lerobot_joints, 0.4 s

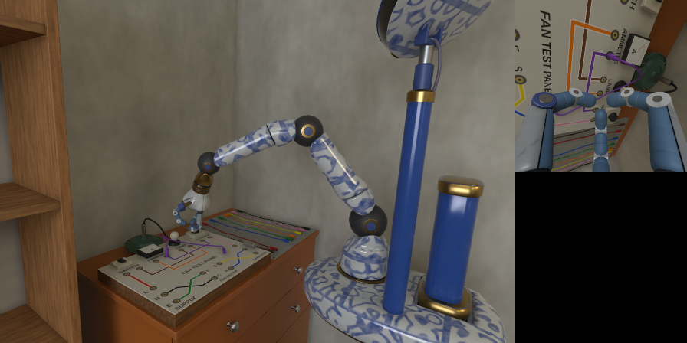R joints -25 31 4 86 -17 44 55, 602 242 1052, 37 1 -93, 89 -29 35, 18, tips 0 -17 133, 15 9 132, -15 8 133. Torso joints 573. Base. Camera -157 940 1439, 55 -81 -18, -82 -57 4
{"j1.pos": -25.2, "j2.pos": 31.1, "j3.pos": 4.1, "j4.pos": 86.3, "j5.pos": -16.7, "j6.pos": 44.3, "j7.pos": 55.4, "grip.pos": 13, "thumb_x.pos": 0.0, "thumb_y.pos": -16.5, "thumb_z.pos": 132.8, "index_x.pos": 15.0, "index_y.pos": 8.9, "index_z.pos": 132.4, "middle_x.pos": -14.8, "middle_y.pos": 8.4, "middle_z.pos": 132.9, "t1.pos": 572.7, "forward.pos": 0.0, "left.pos": 0.0, "turn_left.pos": 0.0}

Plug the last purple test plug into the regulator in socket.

{"j1.pos": -13.8, "j2.pos": 34.4, "j3.pos": 9.7, "j4.pos": 80.9, "j5.pos": -2.4, "j6.pos": 55.7, "j7.pos": 47.7, "grip.pos": 13, "thumb_x.pos": 0.0, "thumb_y.pos": -16.6, "thumb_z.pos": 132.8, "index_x.pos": 14.6, "index_y.pos": 8.4, "index_z.pos": 132.5, "middle_x.pos": -15.6, "middle_y.pos": 8.5, "middle_z.pos": 132.8, "t1.pos": 572.7, "forward.pos": 0.1, "left.pos": -0.1, "turn_left.pos": 0.0}
